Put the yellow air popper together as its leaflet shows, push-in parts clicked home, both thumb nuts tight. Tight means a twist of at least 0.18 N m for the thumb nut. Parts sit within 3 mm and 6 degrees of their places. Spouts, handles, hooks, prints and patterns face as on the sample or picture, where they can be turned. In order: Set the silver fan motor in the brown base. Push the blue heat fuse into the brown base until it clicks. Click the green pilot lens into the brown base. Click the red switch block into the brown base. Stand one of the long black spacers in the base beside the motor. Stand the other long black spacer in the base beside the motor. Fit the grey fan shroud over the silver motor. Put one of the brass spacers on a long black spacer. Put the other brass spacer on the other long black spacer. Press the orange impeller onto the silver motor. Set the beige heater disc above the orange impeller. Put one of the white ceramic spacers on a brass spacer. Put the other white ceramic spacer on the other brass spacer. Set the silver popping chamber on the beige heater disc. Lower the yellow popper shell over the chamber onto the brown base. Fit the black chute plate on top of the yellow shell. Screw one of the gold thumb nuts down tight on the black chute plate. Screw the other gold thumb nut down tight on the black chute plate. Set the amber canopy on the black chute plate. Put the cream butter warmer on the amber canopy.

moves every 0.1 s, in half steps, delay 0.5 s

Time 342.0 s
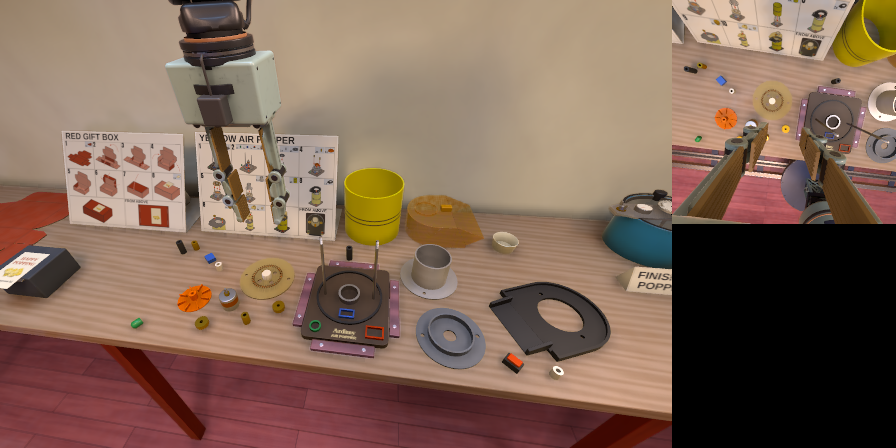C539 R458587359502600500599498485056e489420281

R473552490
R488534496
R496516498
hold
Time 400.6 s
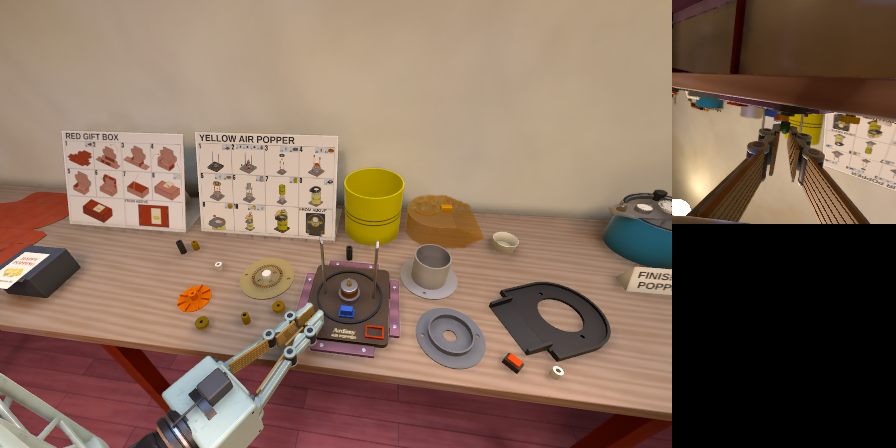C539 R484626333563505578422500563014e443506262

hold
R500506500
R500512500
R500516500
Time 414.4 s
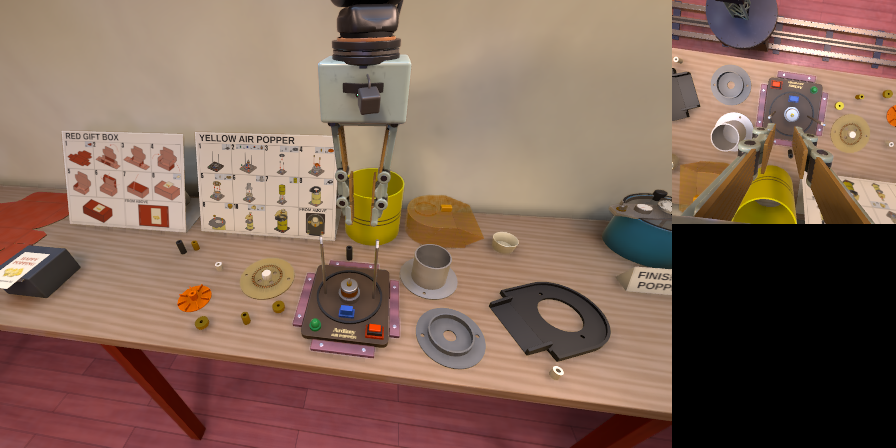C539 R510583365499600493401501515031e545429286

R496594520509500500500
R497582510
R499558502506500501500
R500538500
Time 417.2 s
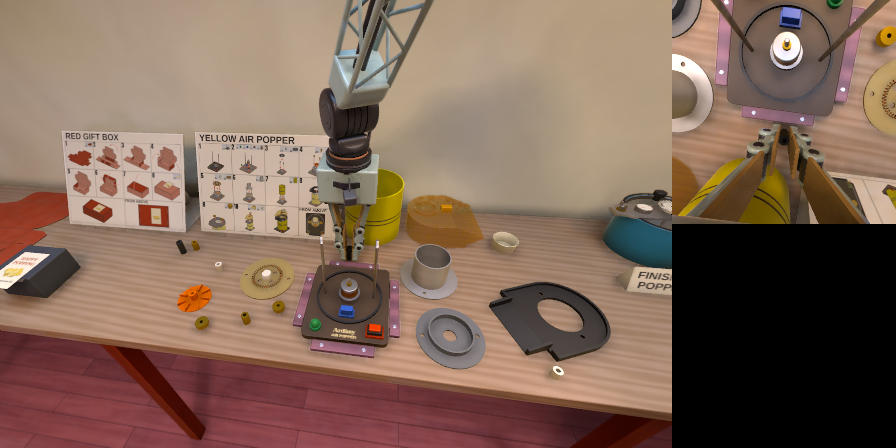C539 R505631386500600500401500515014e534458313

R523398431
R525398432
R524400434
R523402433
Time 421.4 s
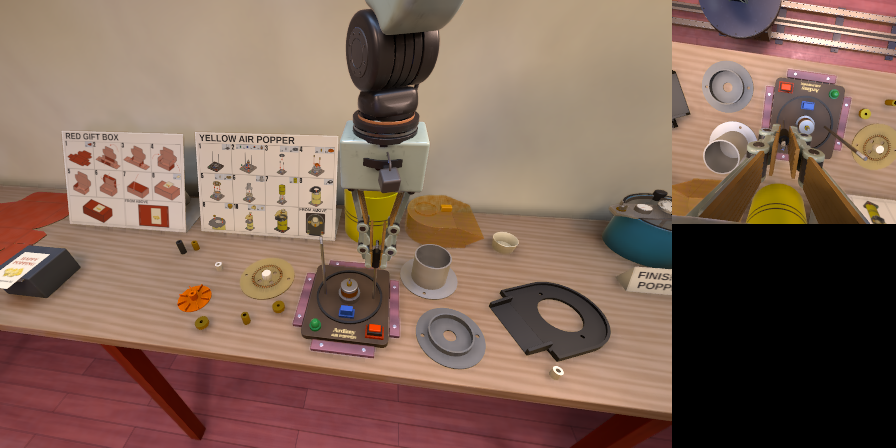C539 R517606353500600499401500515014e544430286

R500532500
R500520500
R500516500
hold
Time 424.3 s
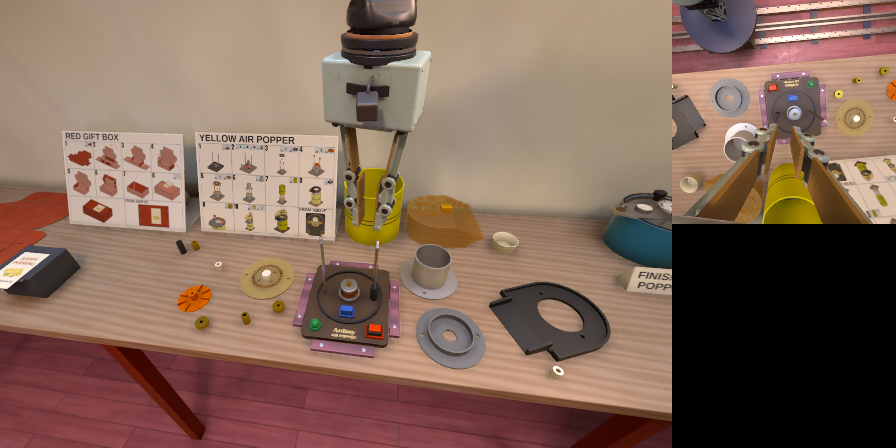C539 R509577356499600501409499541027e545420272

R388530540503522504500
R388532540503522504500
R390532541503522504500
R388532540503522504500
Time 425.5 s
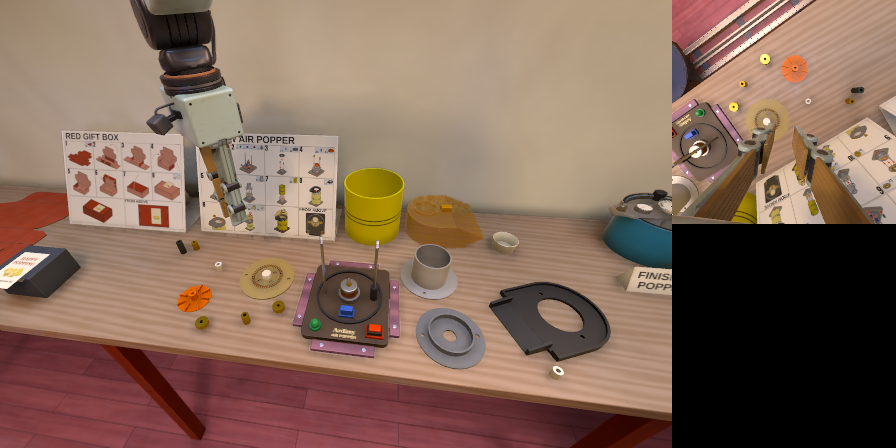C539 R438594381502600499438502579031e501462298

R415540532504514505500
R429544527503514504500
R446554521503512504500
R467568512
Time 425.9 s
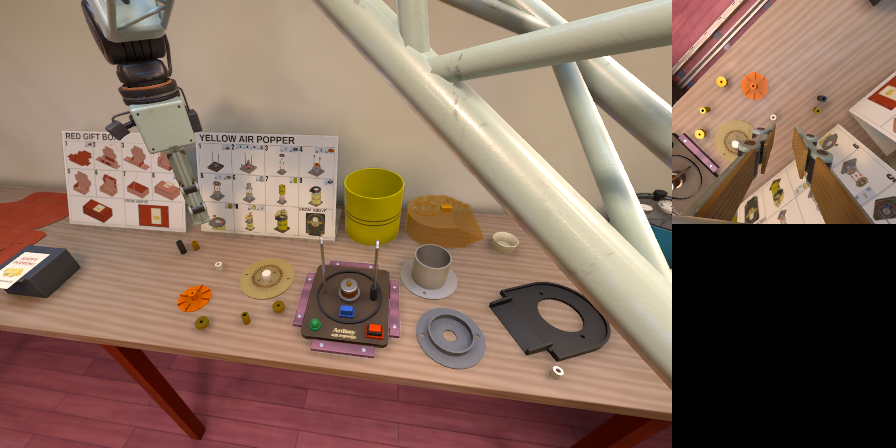C539 R413600390502600498453502588031e486486305

R485564508503504504500
R494550506
R499526502
hold
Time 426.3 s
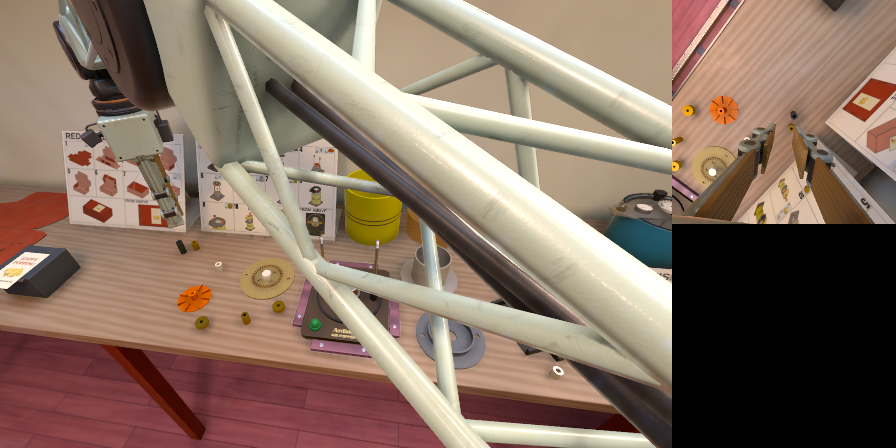C539 R399607395501600499461501592031e476511309

hold
hold
R500516500
R500534500
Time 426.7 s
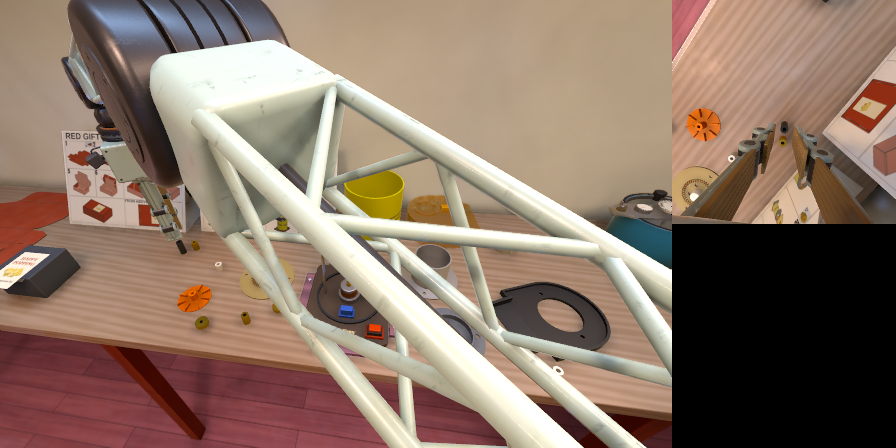C539 R396618396500600500464500593031e475517310

R497550501
R497550501
R500540500
R500524500500500500469
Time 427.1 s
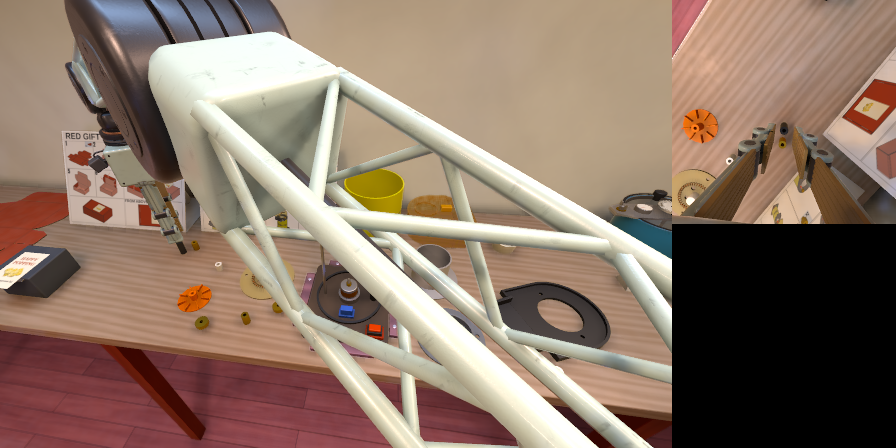C539 R396620396500600500464500593031e475516310

R500510500
hold
hold
hold
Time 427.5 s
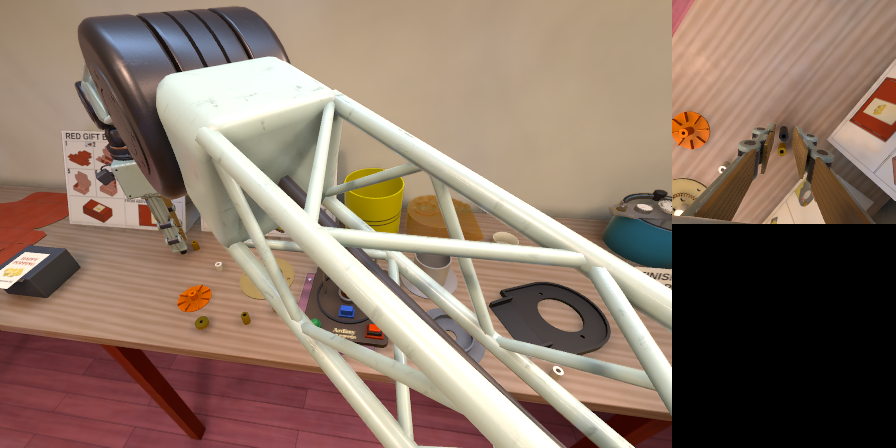C539 R395629396500600500464500593031e474521311

hold
hold
hold
R500496500
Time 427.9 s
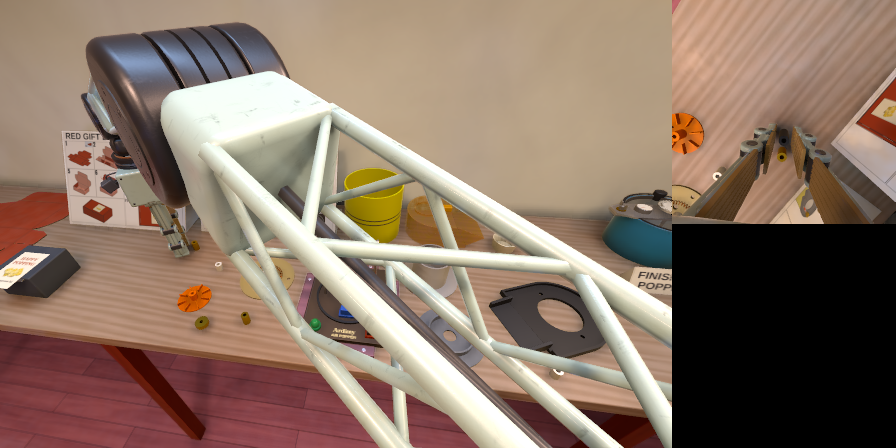C539 R395631396500600500464500593015e474522311

R500484500
R503468499
R517442493
R535424485
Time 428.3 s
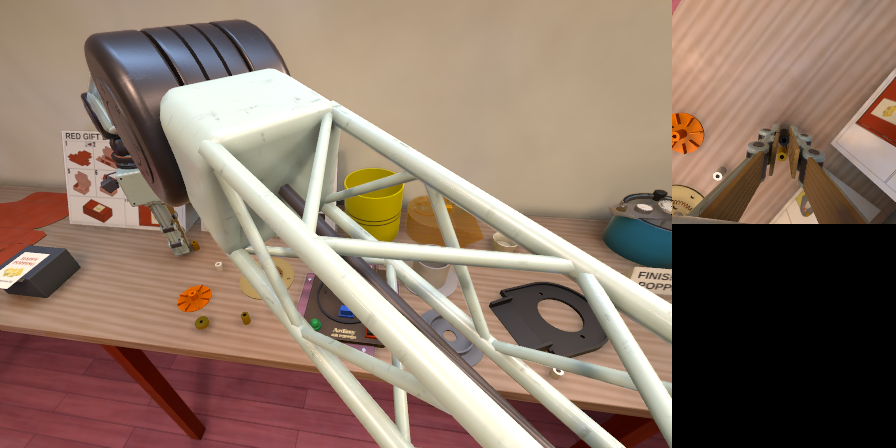C539 R395631396500600500464500593014e474522311

R556422476
R570438472
R582448467
R591448462
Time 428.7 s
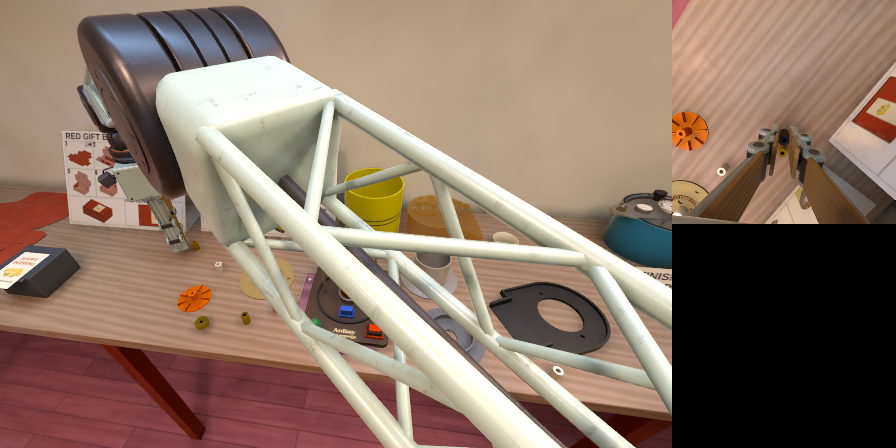C539 R397625395500600500464500593014e475515310

R597450459
R599452460
R599454460
R599454460
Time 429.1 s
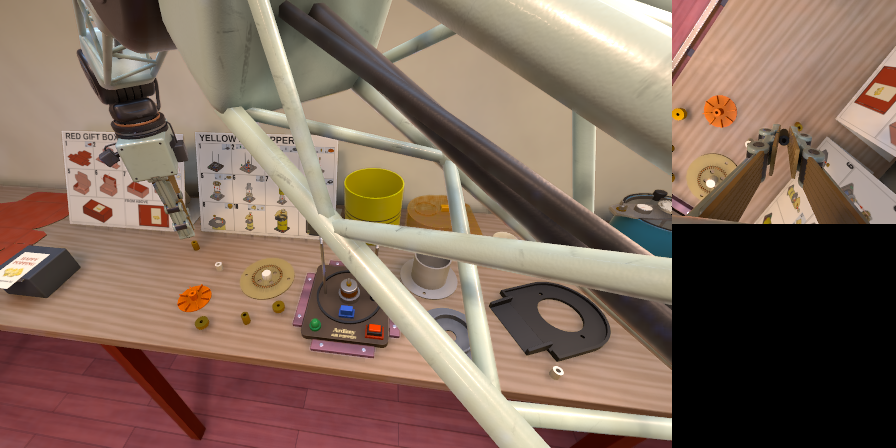C539 R411611390498600501464498593014e485487305

R599454460
R599454460
R600454461
R600454461
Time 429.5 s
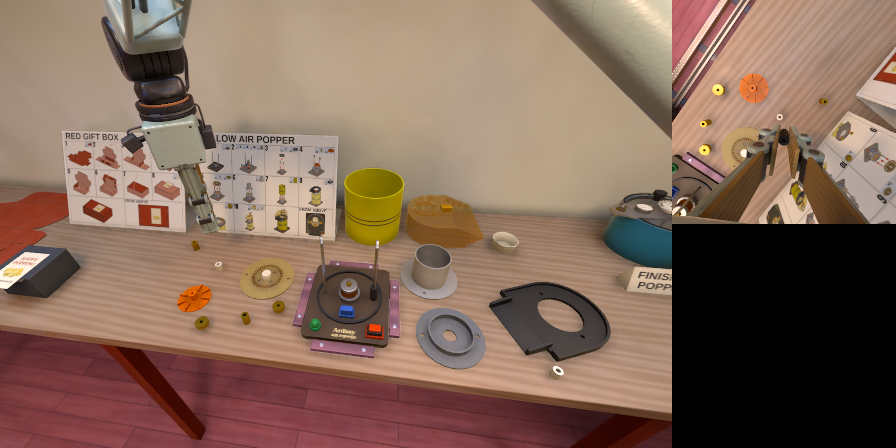C539 R432601381498600502464498593014e499463297

R599454460
R598454462
R598456462
R597456463
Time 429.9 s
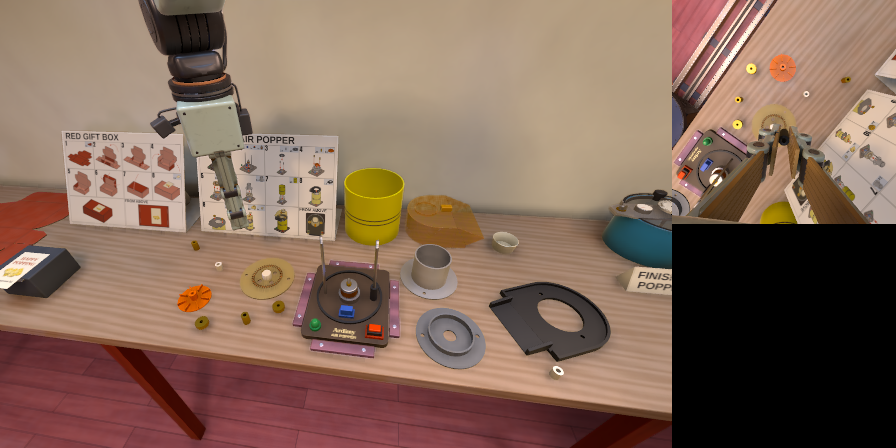C539 R453591372498600502464498593014e513445289

R586464467
R572474471
R551492482
R527506492
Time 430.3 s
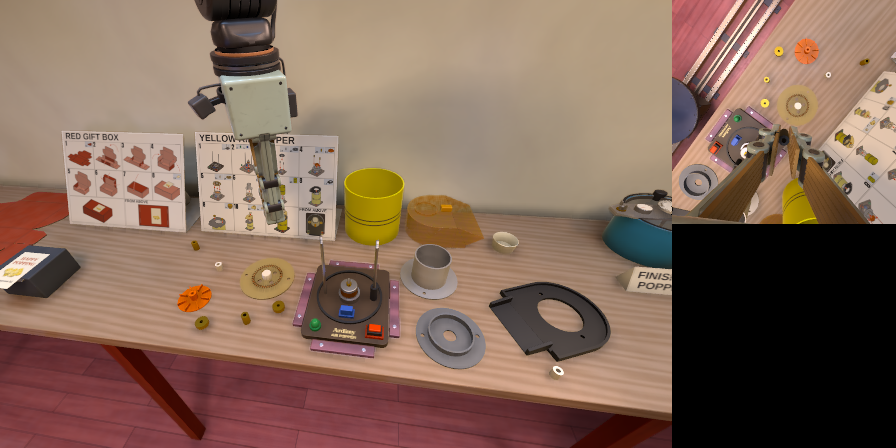C539 R474581363498600501464498593014e528431279

R507514499
R502508501
hold
hold
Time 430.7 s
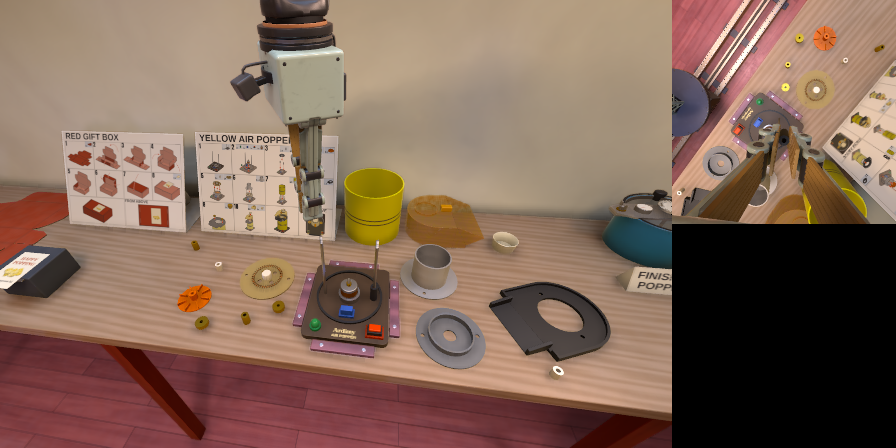C539 R490576357498600501464499593014e538423272

hold
R499502502
R499516502
R498532499
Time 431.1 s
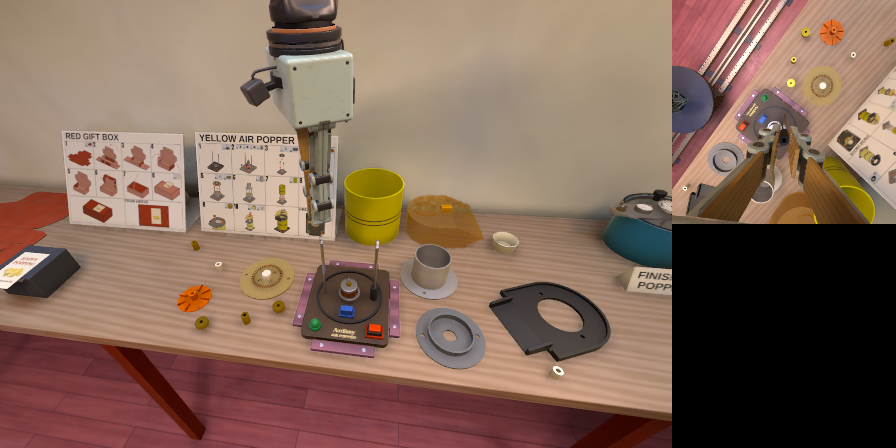C539 R491577356500600500464500593014e538423273

R498540499
R499536502
R500528500
R500518500
R500508500
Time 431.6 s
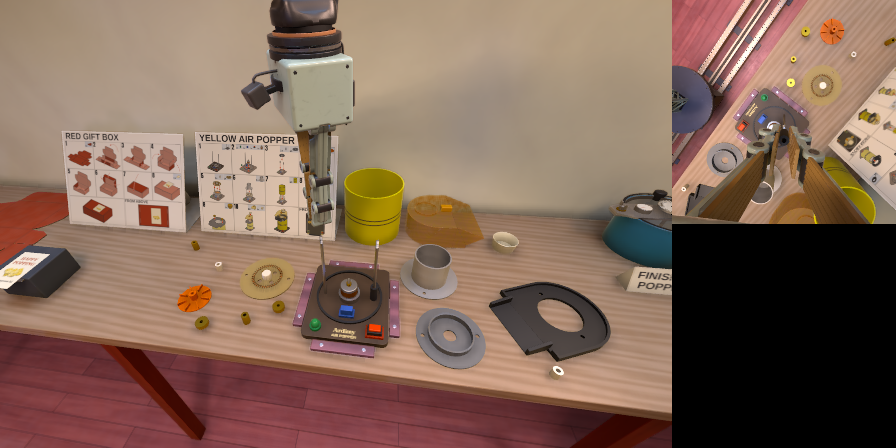C539 R491581357500600499464501593014e537425275

hold
hold
hold
R500506500
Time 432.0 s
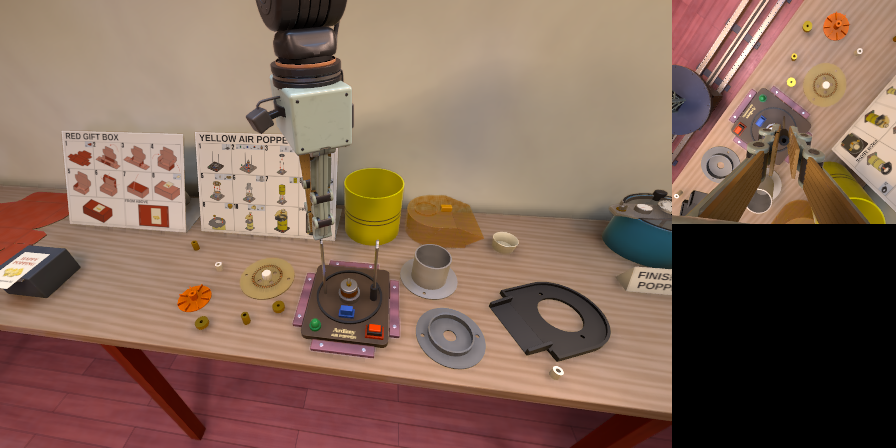C539 R491587357500600500464500593014e535427277

R500514500
R500516500
R500514500
R500510500
R500510500
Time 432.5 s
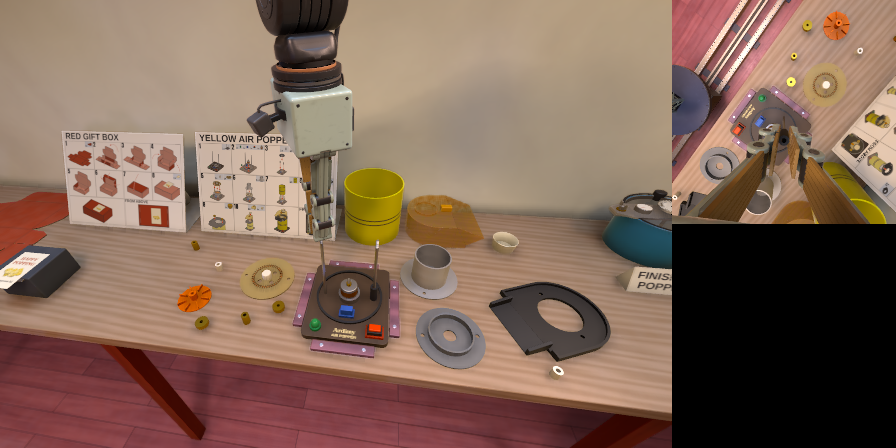C539 R491588357500600500464500593014e535427278

hold
hold
hold
R500514500
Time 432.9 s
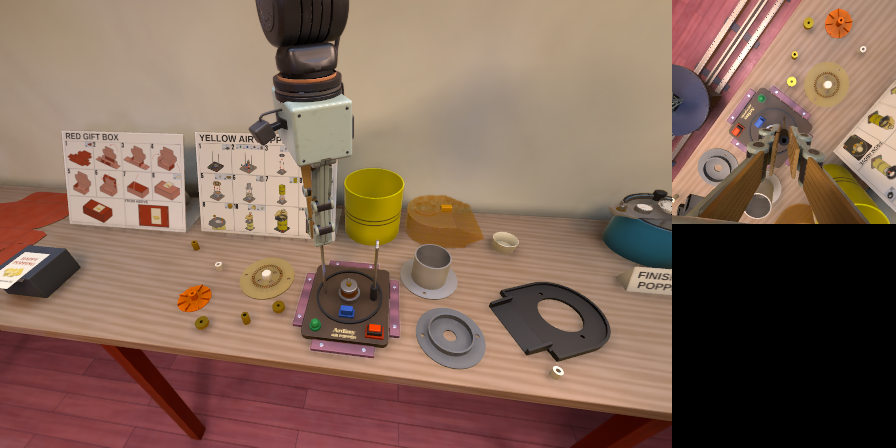C539 R491591357500600500464500593014e534428279

R500528500
R500548500
R500560500
R500570500
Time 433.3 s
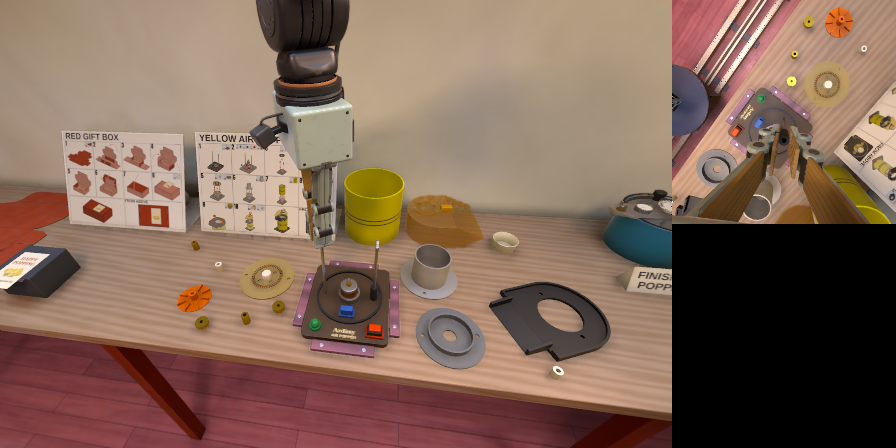C539 R491591357500600500464500593014e534429279

R500568500
R500566500
R500566500
R500564500
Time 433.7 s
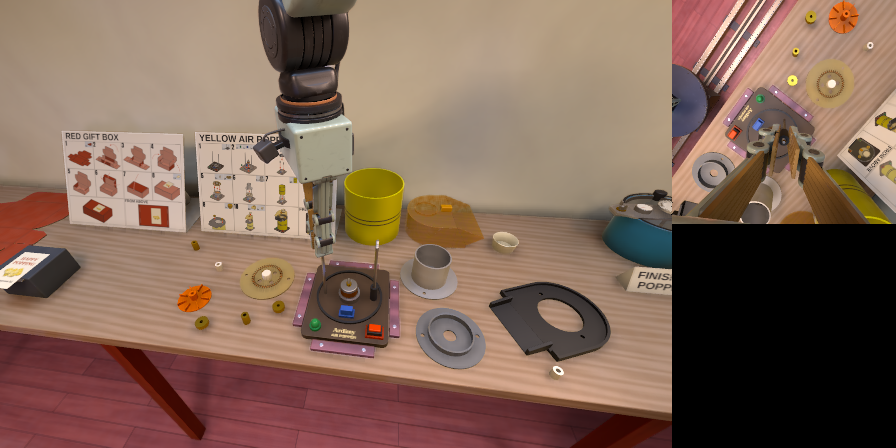C539 R491603357500600499464501593014e531433284

R500560500
R500546500
R500532500
R500520500
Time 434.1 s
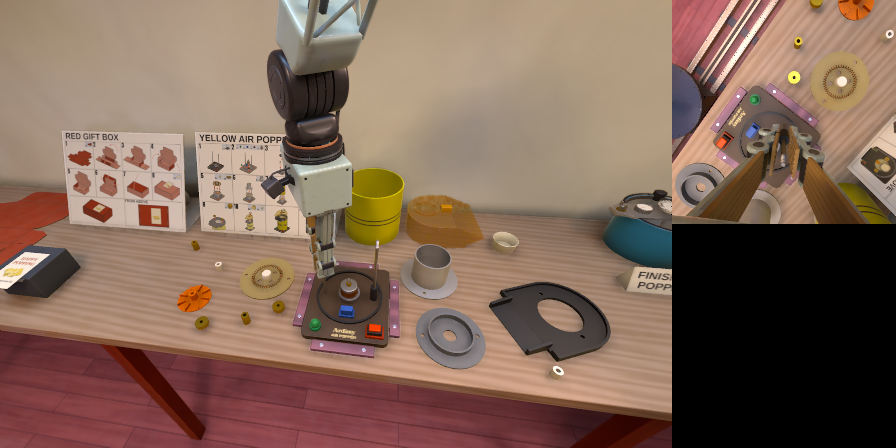C539 R491615357500600499464501593014e527440291

R500516500
hold
hold
R500502500500498500510
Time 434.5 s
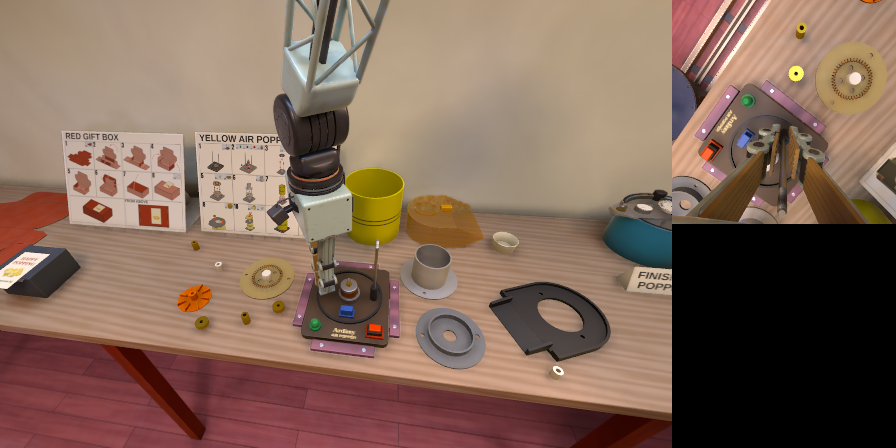C539 R491626357500600500464500593014e525446297

hold
hold
R500500500
R500496500
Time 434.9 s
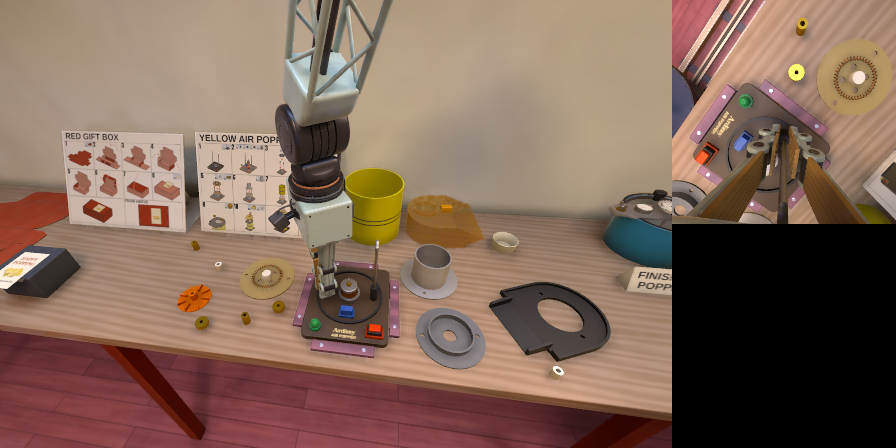C539 R491628357500600500464500593014e524447297

R500482500
R500464500
R501430498
R500402500
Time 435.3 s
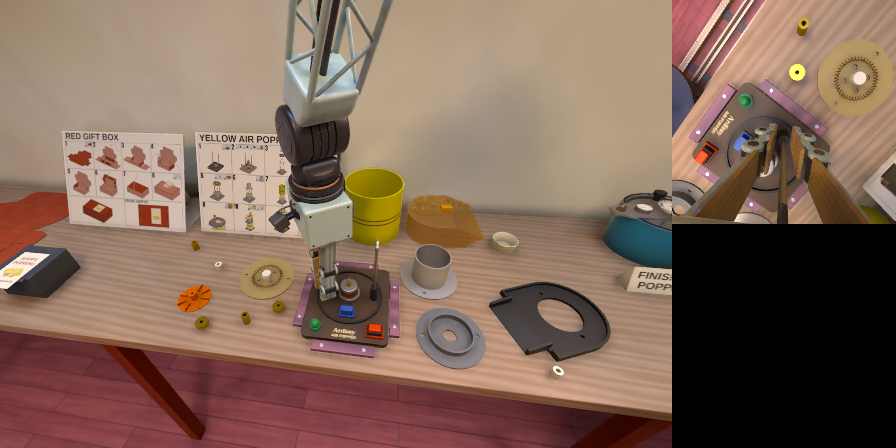C539 R491628357500600500463500593024e524447298

R501384507500498500500
R506382514500498500540
R526386511498498499540
R551394502498496499540
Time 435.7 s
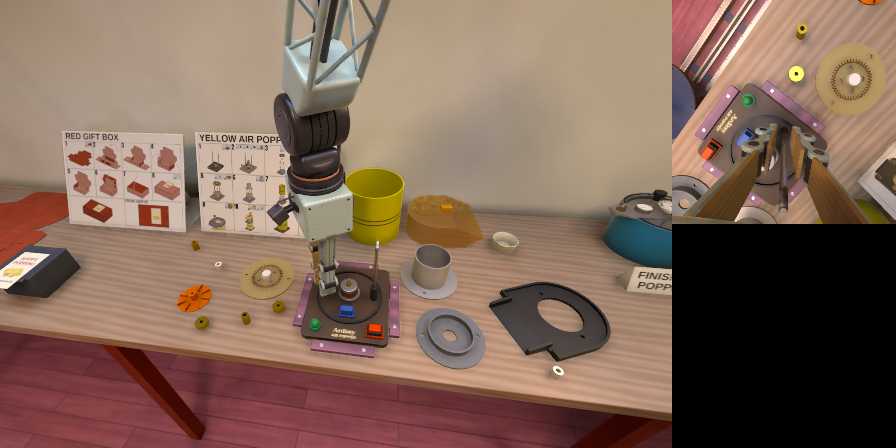C539 R491620357500600500463500593024e526442293

R579416492498496499540
R599438480498496499540
R609454470498498499540
R613464463499498497528
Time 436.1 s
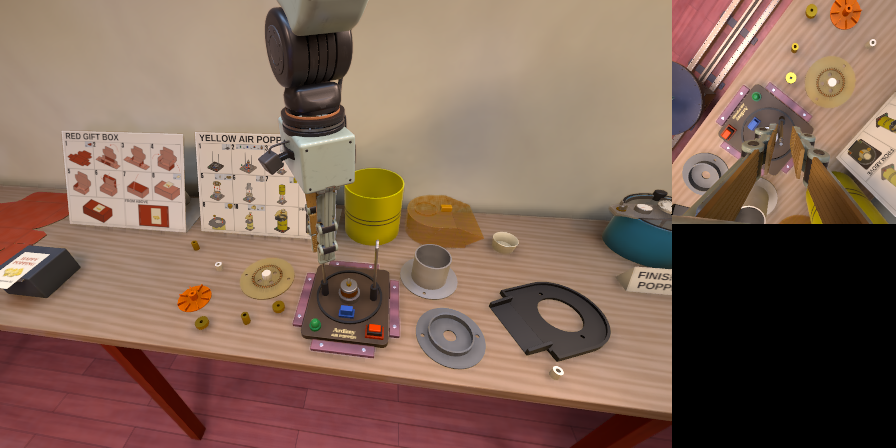C539 R493595358500600501462499592034e534430282

R614470457497496496500
R612476451
R611490446497498496500
R605508443497498496500
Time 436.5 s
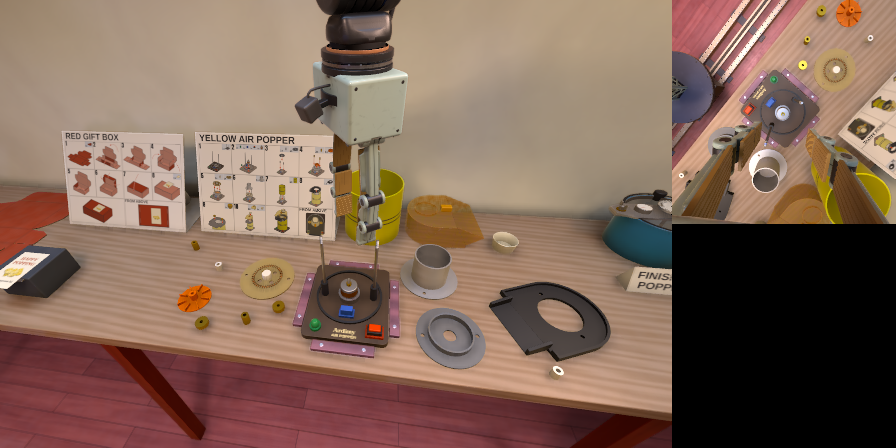C539 R515580354498600501459498591099e549419271

R591542444
R570574449498498495500
R544602456498496495500
R522614464
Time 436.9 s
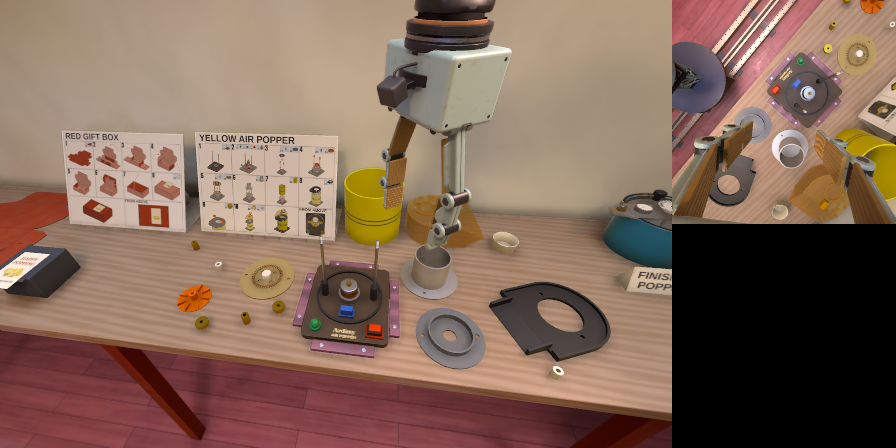C539 R539576343498600501457498590105e562411260

R509620480497498496500
R502616492499496497500
R501602498
R501584498
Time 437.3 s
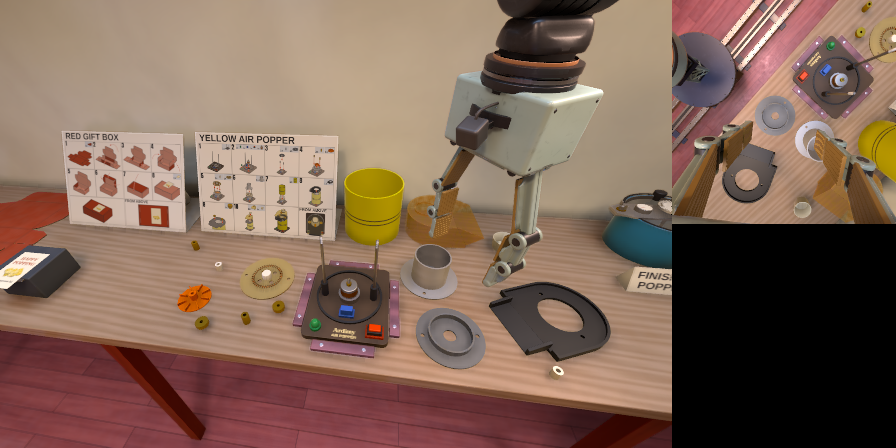C539 R551592333498600501455498589105e567412262

R502556501
R500534500
R501514498
hold
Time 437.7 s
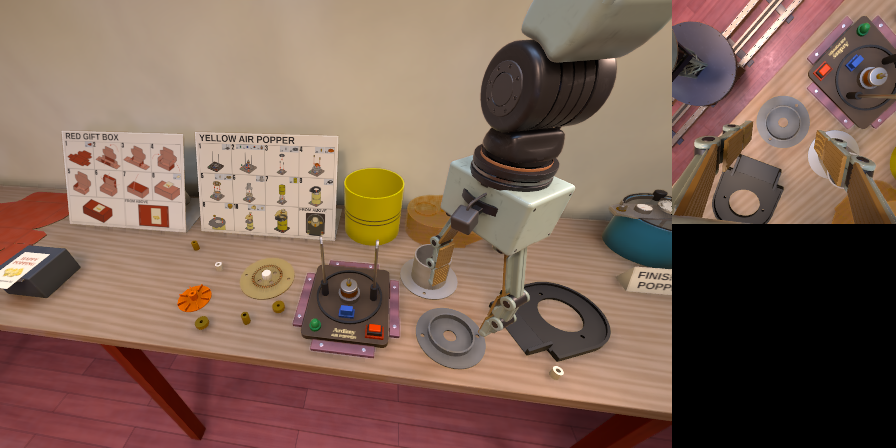C539 R552616331500600500453500588105e563423281

hold
hold
hold
R500512500
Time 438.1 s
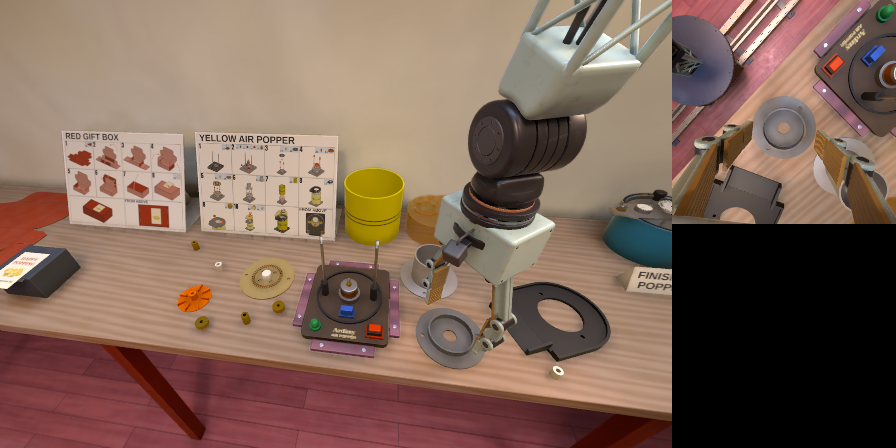C539 R552623331500600500453500589105e561428289

R500524500
R500534500
R501534498
R500528500
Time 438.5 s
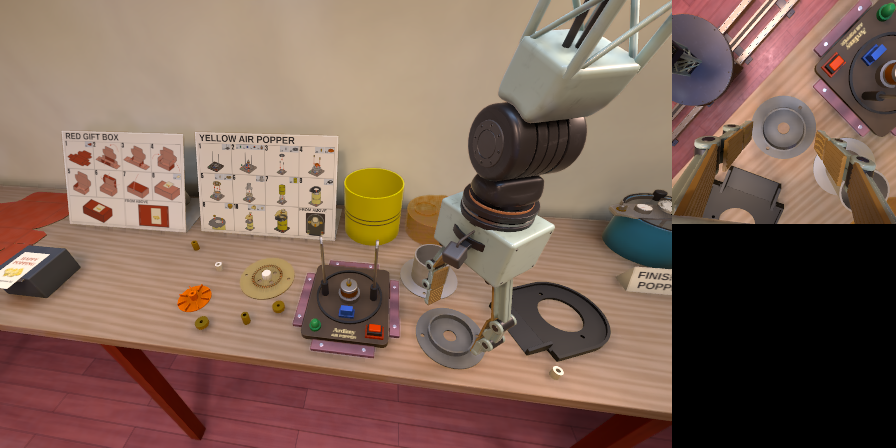C539 R552623331500600500453499589105e561428289

R500518500500502500460
R500508500500502500460
R500502500500500500460
R500500500500498500460
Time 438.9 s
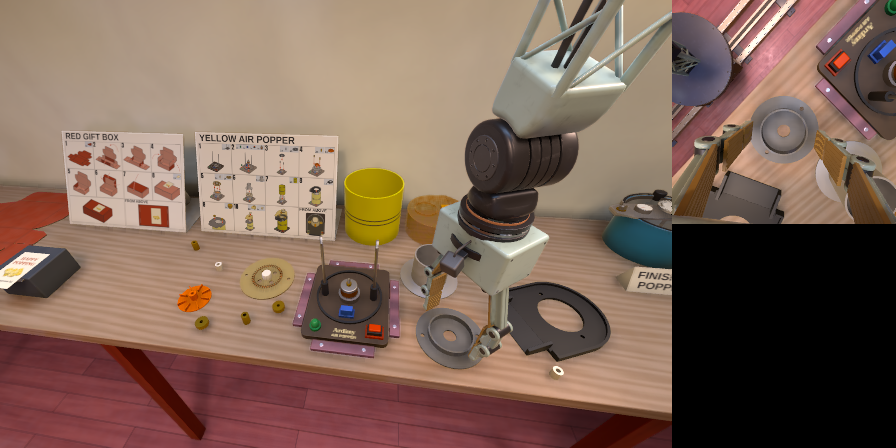C539 R552630331500600500453500589105e560432294

R500500500500500500460
R500500500500500500490
R500498500500500500490
R500484500500500500490
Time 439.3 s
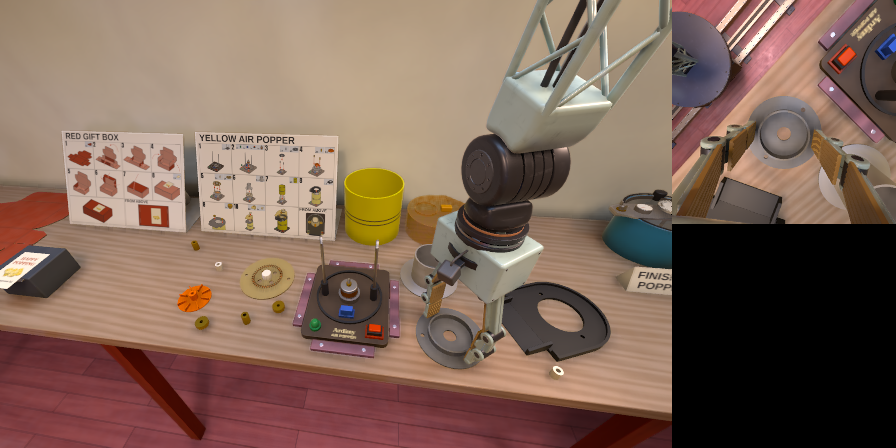C539 R552631331500600500454500589083e560434297

R500466500
R500436500
R500410500500502500500
R501390498500504500500
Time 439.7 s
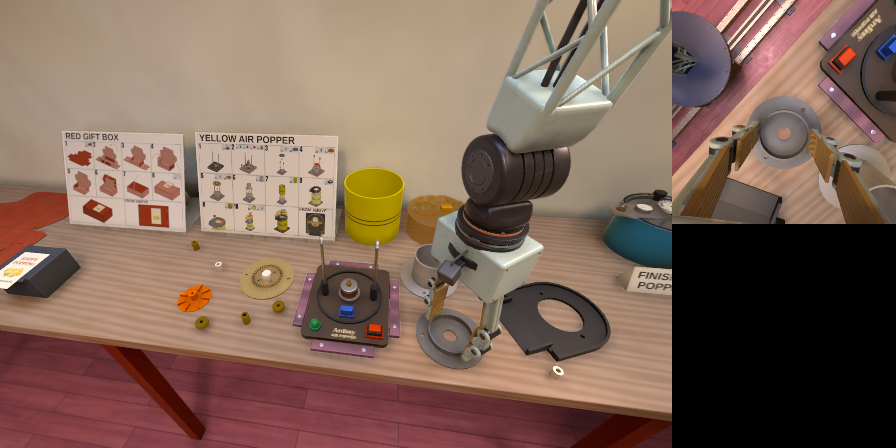C539 R552631331500600500454500589082e560434296

R500386500500504500500
R495386502498504499500
R486388509498504499500
R466398516498504499500
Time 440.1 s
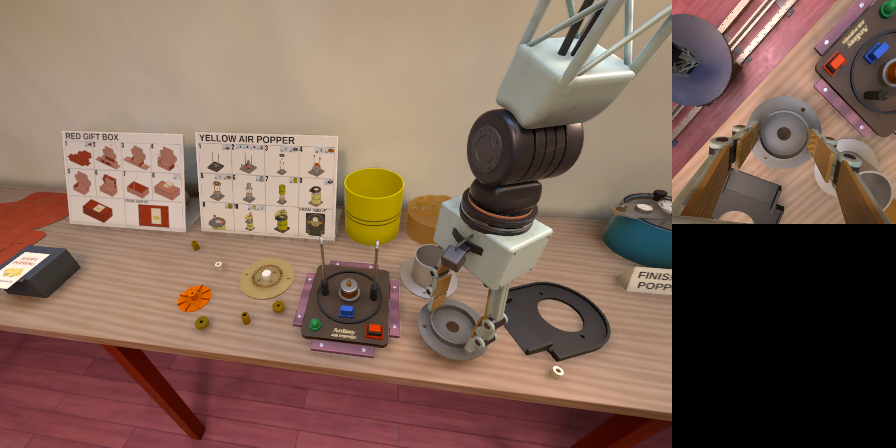C539 R552619331500600500454500589082e562425285

R445412527497504501500
R419438541497504501500
R406464549499504502500
R395486552499504502500
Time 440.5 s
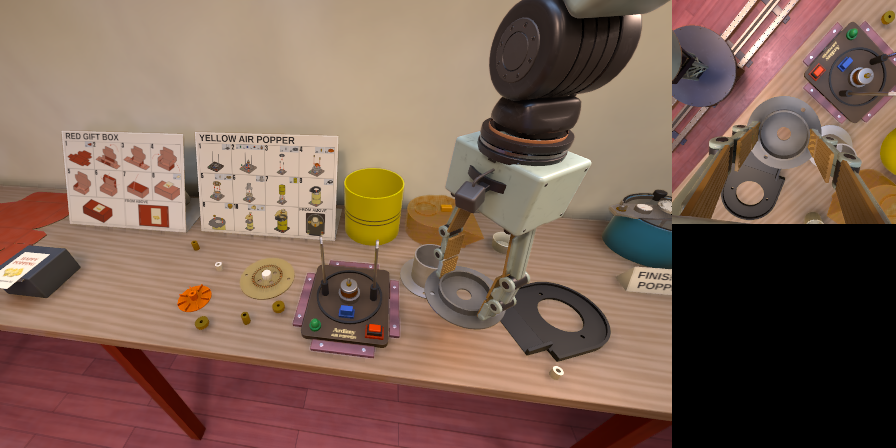C539 R551594332500600501457499590082e566413264

R393498551501504503500
R395504552503504504500
R399506548
R411510543502502505500
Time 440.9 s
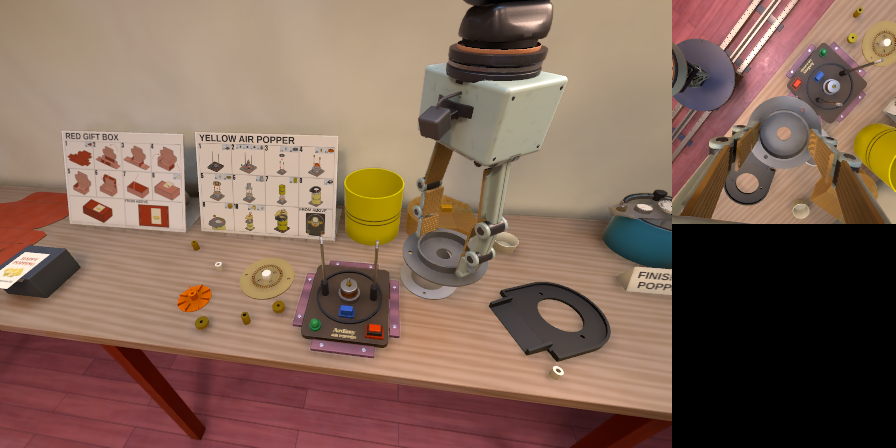C539 R536579339501600500460501592082e560411259

R429516535
R459520521503502504500
R481522510
R494516503
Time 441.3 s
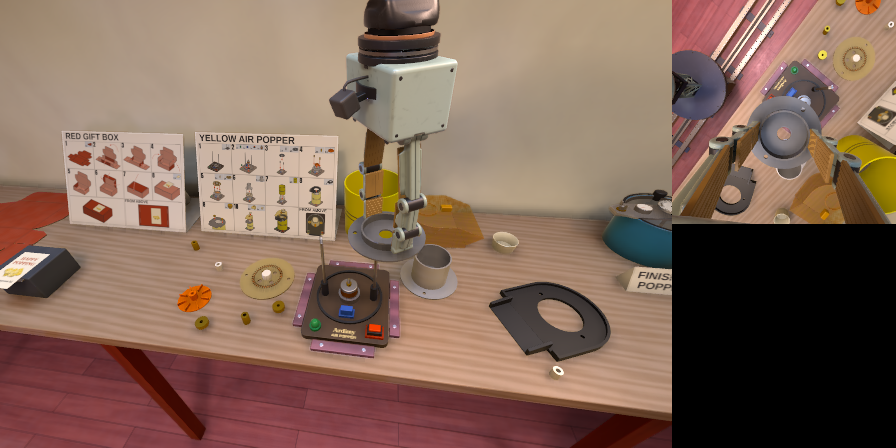C539 R514579350502600499463501593082e549418268

R497506501
hold
hold
hold
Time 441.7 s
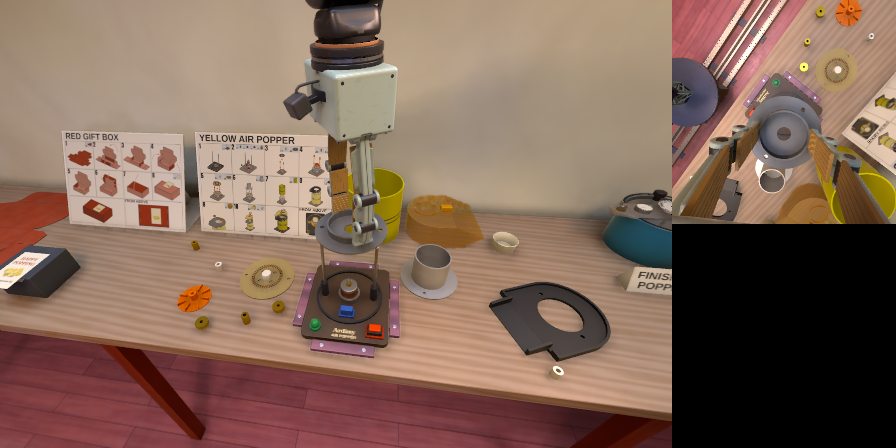C539 R504582355501600500464501593082e543422273

R500510500
R500520500
R499522502
R500516500
hold
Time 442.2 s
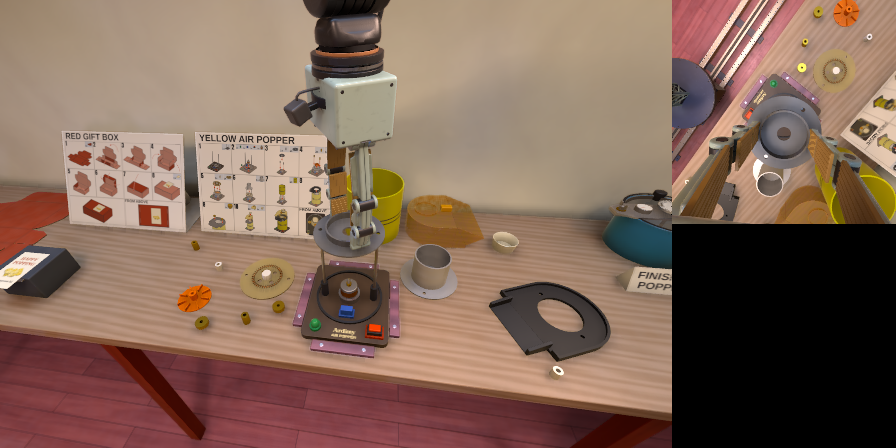C539 R504583355500600500464500593082e543422273

hold
hold
hold
R498508499
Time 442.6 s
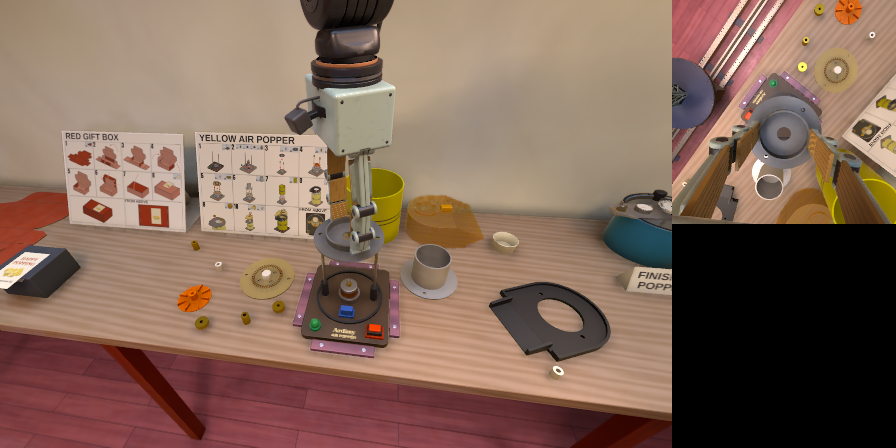C539 R504587355500600500464500593082e542424276

R498514499
R500518500
R500514500
R500512500
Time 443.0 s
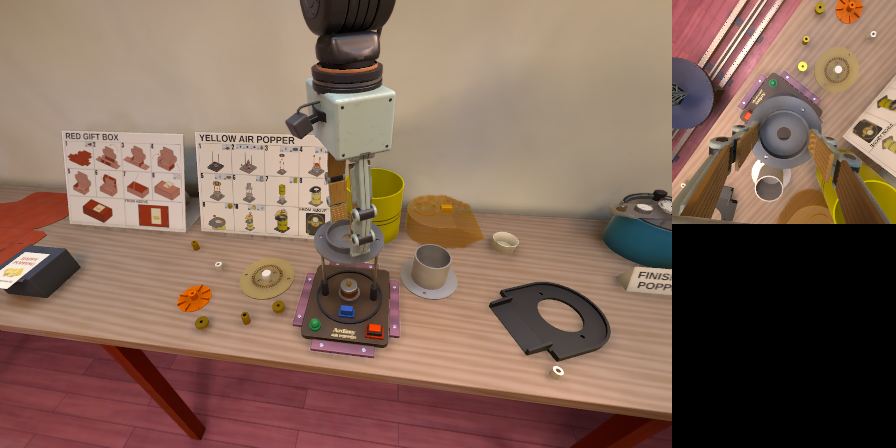C539 R504587355500600500464500593082e542424276

R500508500
hold
hold
R503504499
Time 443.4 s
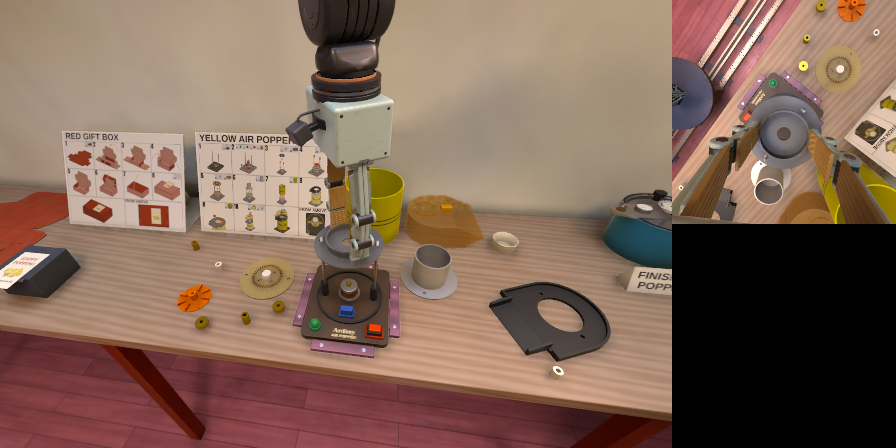C539 R504591355500600500464500593082e541425277

R505502498
R500502500
R495500502
R495498504
R501498503
R501498498
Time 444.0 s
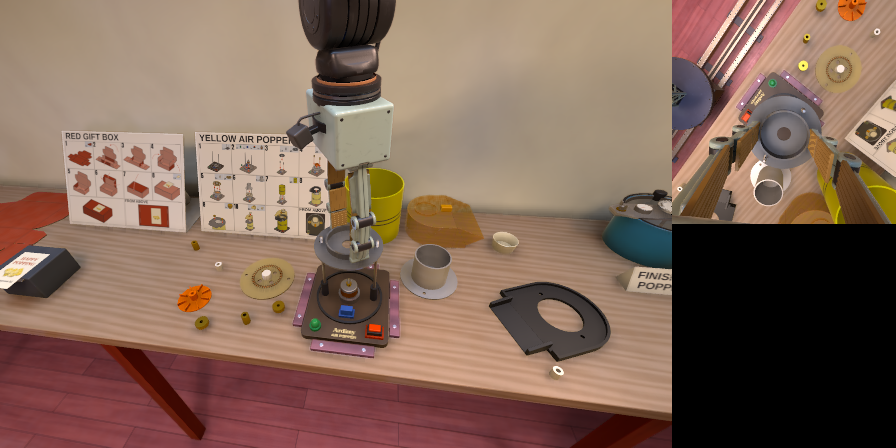C539 R504591355500600500464500593082e541425277

R501500494
R500500496500498500500
R500500500500496500500
R501498503498500499500
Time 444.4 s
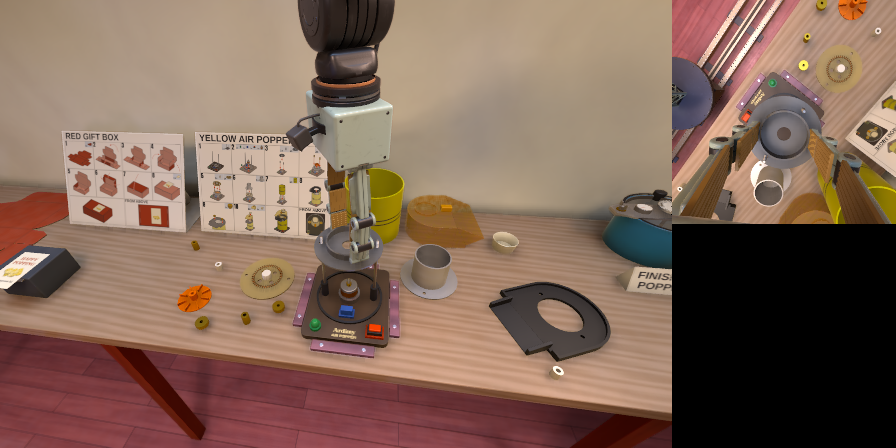C539 R504591355500600500464500593082e541425278

R499500502500506500500
R500502500500504500500
R500502500500498500500
hold
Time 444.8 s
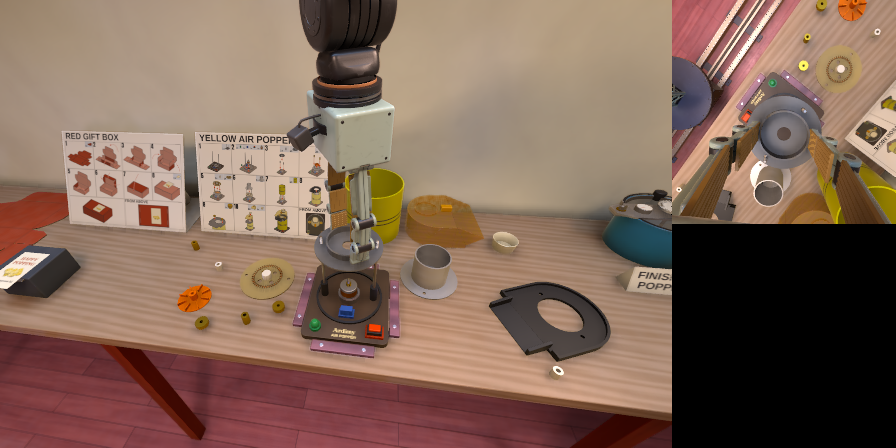C539 R504591354500600501463499593082e541425277

R500500500
hold
hold
R500516500
